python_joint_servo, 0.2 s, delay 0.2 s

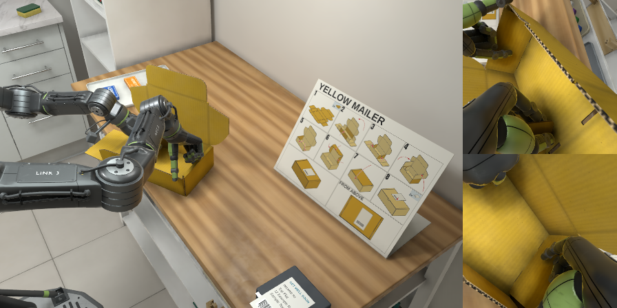R joints 78 25 -87 79 57 -77 21, 572 -139 923, -12 -44 -89, 84 43 -33, 67, tips 15 -11 123, 16 98 125, 6 44 74, -10 40 66, -21 39 60. L joints 44 22 -54 94 33 -66 -18, 546 54 879, 35 26 -90, -45 89 8, 3, tips 17 -32 126, 21 -48 124, 4 -52 124, -12 -47 121, -27 -49 109. Torso joints 462. Base. Camera 171 -977 1761, 42 64 -65, 83 -55 0
right.servo_j([1.365, 0.438, -1.522, 1.382, 0.990, -1.336, 0.368])
right.gripper.move(0.067)
right.move_thumb(0.015, -0.011, 0.123)
right.move_index(0.016, 0.098, 0.125)
right.move_middle(0.006, 0.044, 0.074)
right.move_ring(-0.010, 0.040, 0.066)
right.move_little(-0.021, 0.039, 0.060)
left.servo_j([0.772, 0.386, -0.945, 1.640, 0.573, -1.158, -0.316])
left.gripper.move(0.003)
left.move_thumb(0.017, -0.032, 0.126)
left.move_index(0.021, -0.048, 0.124)
left.move_middle(0.004, -0.052, 0.124)
left.move_ring(-0.012, -0.047, 0.121)
left.move_little(-0.027, -0.049, 0.109)
torso.move(0.462)
base.move(0.000, 0.000, 0.000)

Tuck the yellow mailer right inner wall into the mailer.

right.servo_j([1.379, 0.357, -1.577, 1.351, 0.912, -1.411, 0.401])
right.gripper.move(0.066)
right.move_thumb(0.015, -0.012, 0.124)
right.move_index(0.014, 0.097, 0.125)
right.move_middle(0.006, 0.043, 0.075)
right.move_little(-0.021, 0.039, 0.059)
left.servo_j([0.755, 0.387, -0.961, 1.603, 0.575, -1.140, -0.333])
left.gripper.move(0.000)
left.move_thumb(0.017, -0.051, 0.120)
left.move_index(0.021, -0.043, 0.122)
left.move_middle(0.005, -0.052, 0.124)
